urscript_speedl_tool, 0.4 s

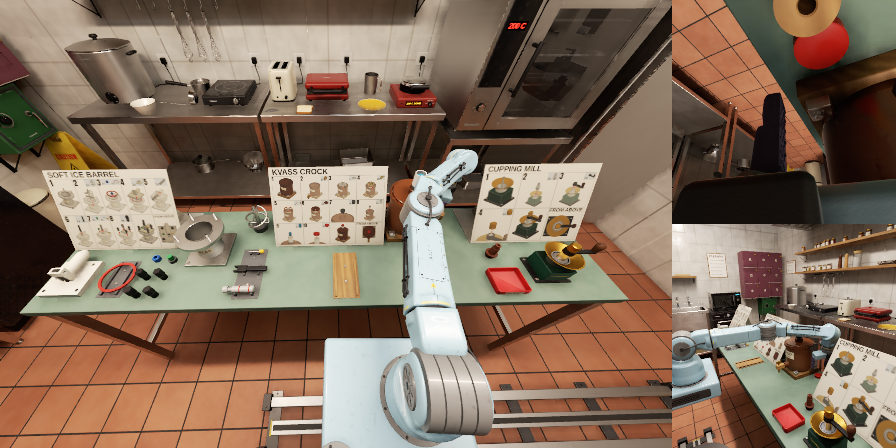R 415 648 702, -17 98 3, -16 0 -99, 69. Base. Head 0 49. Camera 722, 0 75 66, 100 0 0

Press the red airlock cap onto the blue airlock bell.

speedl(in_tool([0.001, 0.001, 0.035, 0.00, 0.00, 0.00]), a=5)
rq_move(10)
set_base([0.000, 0.000, 0.000])
set_head([0.00, 0.00])
